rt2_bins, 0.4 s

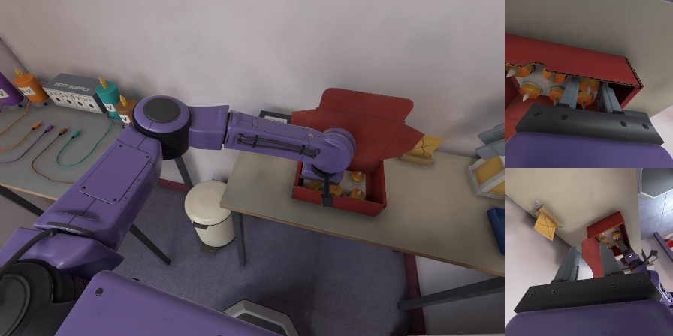R 585 -349 248, 13 40 -91, -95 30 -1, 40. L 525 -40 41, 24 2 -97, -5 100 0, 36. Base. Camera 120 22 618, 56 18 -81, 30 -95 0

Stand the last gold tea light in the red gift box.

0 128 128 128 128 128 128 146 128 128 122 128 128 128 173 128 128 128
